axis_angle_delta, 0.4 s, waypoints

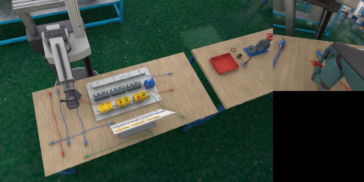R 386 -33 830, -20 -26 -94, -86 51 4, 0, tips 18 35 104, 19 58 104, 7 32 74, -8 28 69, -16 31 59. Base. Camera 1105 134 2276, -38 23 -90, 35 93 9

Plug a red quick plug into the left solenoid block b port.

position: 0.2 0.1 0.8; rotation: 0.21 -0.98 -0.01 0.9; gripper: 0.0; thumb: -0.1 0.2 -0.2; index: 0.1 -0.3 -0.2; middle: 0.0 0.0 0.0; ring: 0.0 0.1 -0.3; little: 0.0 0.1 0.0
base: 0.0 0.0 0.0
